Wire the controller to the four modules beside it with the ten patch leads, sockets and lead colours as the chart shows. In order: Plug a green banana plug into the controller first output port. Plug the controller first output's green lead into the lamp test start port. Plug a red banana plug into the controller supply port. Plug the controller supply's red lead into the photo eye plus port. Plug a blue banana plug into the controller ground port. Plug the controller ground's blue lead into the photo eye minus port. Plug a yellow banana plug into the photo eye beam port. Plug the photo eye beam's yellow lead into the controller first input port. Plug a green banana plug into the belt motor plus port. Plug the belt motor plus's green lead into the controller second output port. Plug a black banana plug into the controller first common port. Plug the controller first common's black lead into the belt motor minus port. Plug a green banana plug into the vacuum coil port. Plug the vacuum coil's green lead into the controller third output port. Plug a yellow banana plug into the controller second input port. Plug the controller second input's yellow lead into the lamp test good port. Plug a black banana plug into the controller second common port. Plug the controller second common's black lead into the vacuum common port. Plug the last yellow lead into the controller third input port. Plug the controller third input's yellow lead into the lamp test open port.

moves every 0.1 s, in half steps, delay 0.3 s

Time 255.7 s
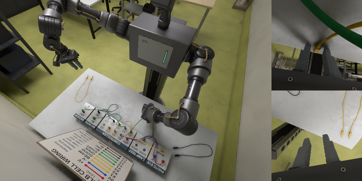C558 R410652387527596506404527499026e395577445 L538735360525571566407500536026e557637292

hold
hold
L505468493498500499500
L512436485494500498500
L520414469484498497500
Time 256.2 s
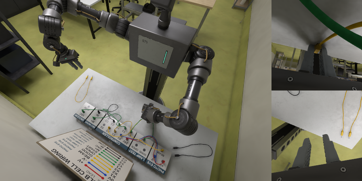C558 R410652387527596506404527499026e395577445 L538735360525571566407500536013e557637292

L530408456473498493500e529406478
L538412441461496490500e534404482
L542422434455494490500e526400492
L544434431450492493500e522408499
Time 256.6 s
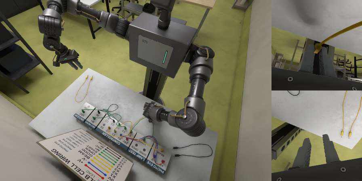C558 R410652387527596506404527499026e395577445 L542719354526577558406506534013e562621287

L539446431447490494500e516428502
R500500500 L533458431443490495500e495442509
L523466428442488496500e472442520
L510474423441488500500
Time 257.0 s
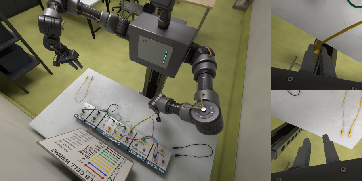C558 R410652387527596506404527499026e395577445 L550705340527591530405520524013e567603286

L494480420442488503500
L476484413443490505500
L462488408446490509500e428472541
L445492402448490509500e423480545
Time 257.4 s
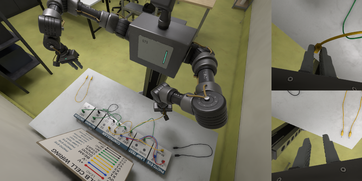C558 R410652387527596506404527499026e395577445 L552699324526596493404526506013e560593291

L434494398449490512500e428496542
L426500398451492512500e435514534
L421504398455494514500e440526532
L419510399457494514500
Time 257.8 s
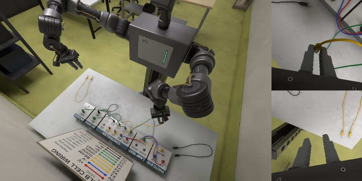C558 R410652387527596506404527499026e395577445 L542697305522589461402519490013e547589299

L420520402461494516500
L430540410470498513500
L443560422480500508500
L463572449e489580496
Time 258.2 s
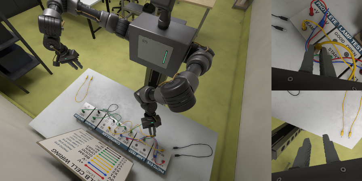C558 R410652387527596506404527499026e395577445 L526699285516576437402505481013e536596304

L481570474e496574494
L496548492
hold
L501504503500500500500
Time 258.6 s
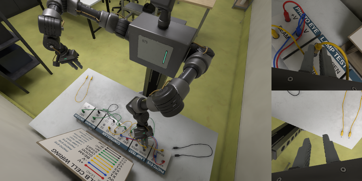C558 R410652387527596506404527499026e395577445 L518711273514571431402500480013e533611304

hold
hold
hold
hold
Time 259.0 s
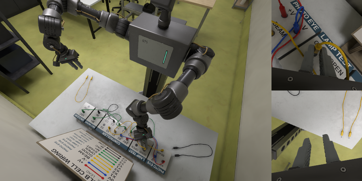C558 R410652387527596506404527499026e395577445 L518714273514570430402500480013e533613304

L500504500
L501508498
L501512498
L500512500
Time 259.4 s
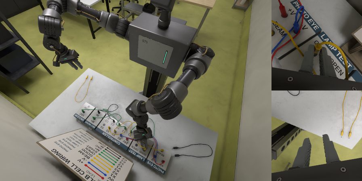C558 R410652387527596506404527499026e395577445 L518714273514570430402500480013e533614304

L500512500
L502512501
L502512501
L500512500
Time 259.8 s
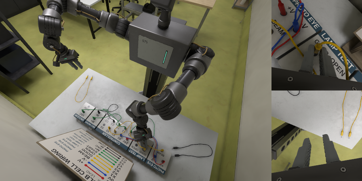C558 R410652387527596506404527499026e395577445 L518717273514570430402500480013e533616304

L499512502
L499514502
L499516502
L499516502e509516493
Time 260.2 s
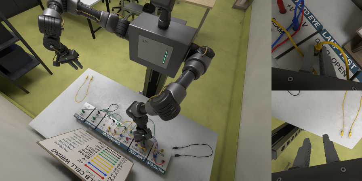C558 R410652387527596506404527499026e395577445 L518719273514570430402500480013e532618304

L499516502e512520491
L499520502e515522488
L500522500
L500526500
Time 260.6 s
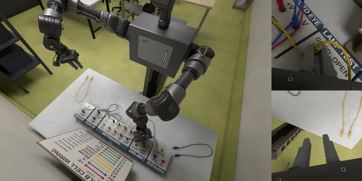C558 R410652388527596506404527499026e395577445 L518720273514569429402500480013e533621304

L499502497500500500500
L500502500502500501500
hold
R500500500
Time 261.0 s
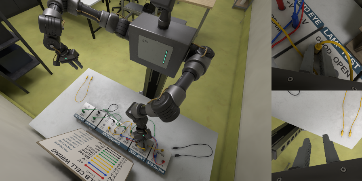C558 R410652388527596505404527499026e395577445 L518721273514569429402500480013e534623303

L500502500502500501500
hold
hold
L499502502502500501500
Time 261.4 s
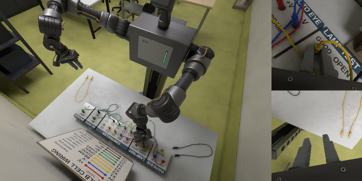C558 R410652388527596506404527499026e395577445 L518721273514569430402500480013e534622303

L499498502
hold
hold
hold
L499498502502500501513
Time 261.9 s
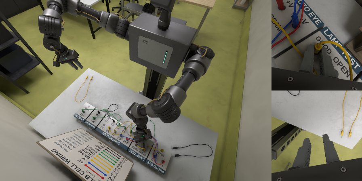C558 R410652387527596506404527499026e395577445 L518721273514570430402500480013e534622303

hold
hold
hold
L501494504
L497470520
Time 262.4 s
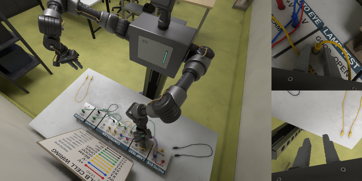C558 R410652387527596506404527499026e395577445 L518721273514571431402500480026e535621302

L495440538499500502500
L505418546500496511500e490414511
L522414546505492523500e517406493
L547434529512484544500e575422454
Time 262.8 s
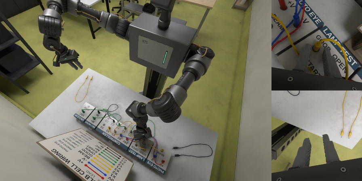C558 R410652387527596506404527499026e395577445 L517715277513571431402499480026e533617303

L564464512519476560500
L577490499524472566500
L580500496526472564500
L578508496528472559500e732530431
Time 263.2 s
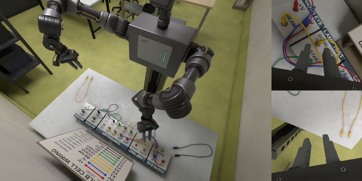C558 R410652388527596505404528499026e395577445 L525702284499578437408475470026e546601296

L573510496529474550500
L570512495529476544500e764566491
L568512492528478542500e763582531
L577518491532476543500e754578566
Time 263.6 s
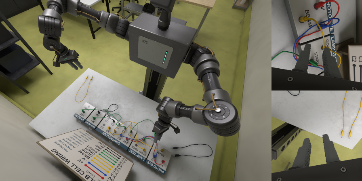C558 R410652387527596506404527499026e395577445 L540703283478584450432450446026e589605282

L585520488537474545500
L591520488543472547500
L594522486545472546500
L596528485549472543500
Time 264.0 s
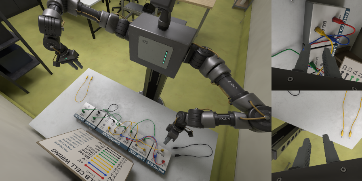C558 R410652387527596506404527499026e395577445 L555707281460585464459449425026e638618293

L596532485552474539500
L591538488553476536500
L576546489549480530500
L549556492541484523500
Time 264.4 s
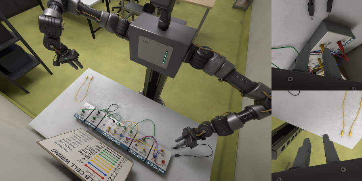C558 R410652388527596506404527499026e395577445 L574712279441579483488471405026e663622312

L523554495529490514500
L504534499
L500514500504498501500
hold
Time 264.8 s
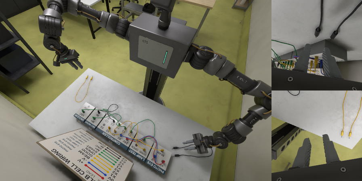C558 R411652387527596506404527499026e395577445 L585722277430571497503499400026e663626312

hold
L499500502
L487508500
L473518499
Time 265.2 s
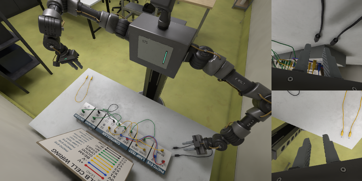C558 R410652388527596506404527499026e395577445 L585724277429570498503501400026e662626312

L465528498
L464536500498498499500
L471536498
L478532501
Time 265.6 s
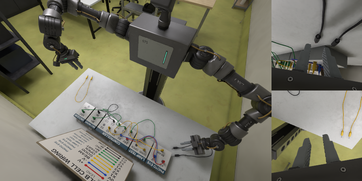C558 R410652387527596506404527499026e395577445 L581727277429571498503501400026e659629309

L487524500
L492514499
L496506501
hold
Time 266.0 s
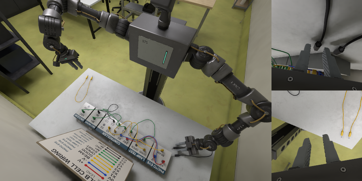C558 R410652387527596506404527499026e395577445 L576734276429571497504500400026e654633305

L500500500
L500500500500500500474
hold
hold
hold
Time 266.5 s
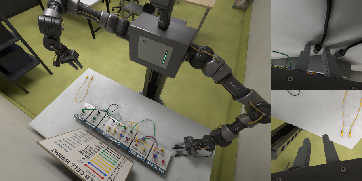C558 R410652387527596506404527499026e395577445 L575735276429571497504500400026e653634305

hold
hold
hold
hold
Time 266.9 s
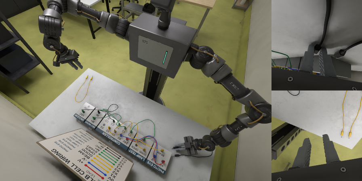C558 R410652387527596506404527499026e395577445 L575735277429571497504500400013e653634305

L503464499
L507428498
L515396499504498499500
L522380499511492500500
L529368497516488497500
L532366494520484497500
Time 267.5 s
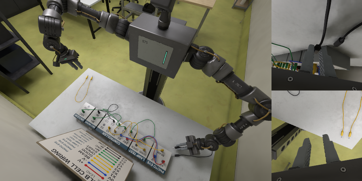C558 R410652387527596506404527499026e395577445 L577722276429571497505500400013e659627309

L532366494522482497500
L529364495525478496500
L525364496527476495500
L520362497529474495500
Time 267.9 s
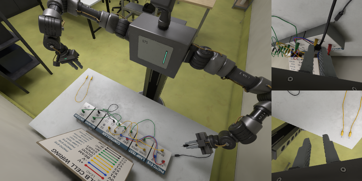C558 R410652387527596506404527499026e395577445 L583695275431572498516512402013e670619320

L514364496532472494500
L508362496536468494500
L501364498539464492500
L498370499537464492500
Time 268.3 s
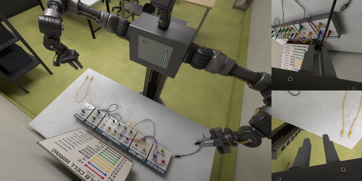C558 R410652387527596506404527499026e395577445 L587667274434575499535530411013e673616324

L496398501530470494500e470464466
L496432501521478495500e481462481
L496452501516484497500e488460492
L498458499514486496500e489458494
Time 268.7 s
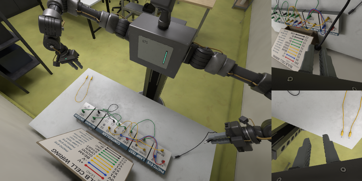C558 R410652387527596506404527499026e395577445 L588642274437578502556547431013e668610317

L498450499518480496500e488446498
L496436501524474493500e485430501
L496426501528468493500e480418503
L494414504536458489500e471402509
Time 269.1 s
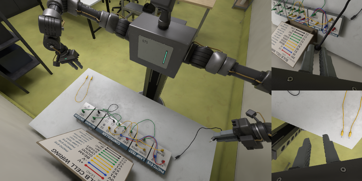C558 R410652387527596506404527499026e395577445 L587633274439579504565552444013e665601316

L494402506545444486500e461382516
L488400515551434482500e452378523
L482412526553430481500e450390527
L471434545553426481500e462420525
